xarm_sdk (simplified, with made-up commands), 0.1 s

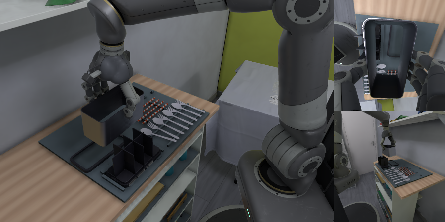R 543 -158 225, 9 -6 -99, 82 -56 11, 84, tips 0 -57 176, 30 49 178, 0 49 178, -30 49 178. Base. Camera 404 475 681, -3 -80 -60, -100 2 2
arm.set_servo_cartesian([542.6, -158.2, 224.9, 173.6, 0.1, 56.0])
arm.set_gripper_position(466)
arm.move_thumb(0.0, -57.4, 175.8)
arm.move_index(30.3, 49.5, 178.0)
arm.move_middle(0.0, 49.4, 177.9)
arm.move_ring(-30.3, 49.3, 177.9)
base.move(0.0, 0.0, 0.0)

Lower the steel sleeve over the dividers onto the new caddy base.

arm.set_servo_cartesian([506.7, -130.9, 218.5, 177.8, 0.2, 54.7])
arm.set_gripper_position(384)
arm.move_thumb(0.0, -31.9, 172.8)
arm.move_index(30.3, 34.9, 176.2)
arm.move_middle(0.0, 35.8, 175.9)
arm.move_ring(-30.3, 35.7, 176.1)
